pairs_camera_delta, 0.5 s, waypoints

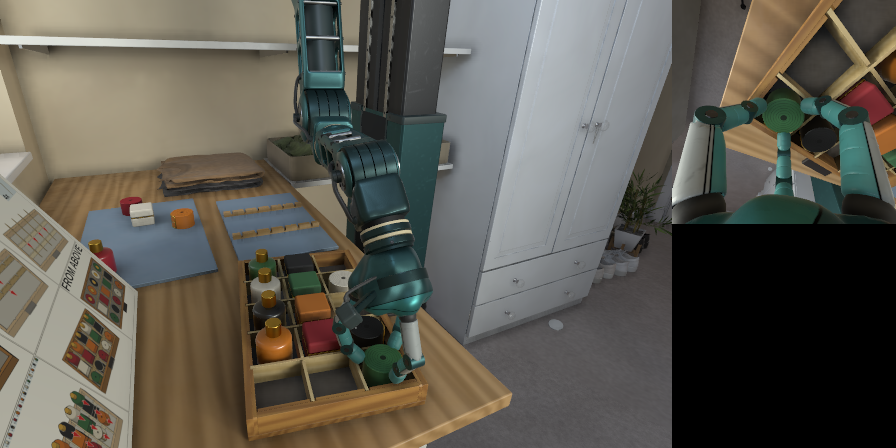R 62 172 508, -3 91 42, -42 -39 82, 46, tips 0 -32 152, 27 16 152, -27 16 152. Base. Camera 1179, 3 -91 -42

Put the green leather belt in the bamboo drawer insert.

position x=+1 y=+0 z=+0 grip=+6 thumb thumb_x=+0 thumb_y=-3 thumb_z=+0 index index_x=+3 index_y=+2 index_z=+0 middle middle_x=-3 middle_y=+2 middle_z=+0 | base forward=+0 left=+0 turn_left=+0.0
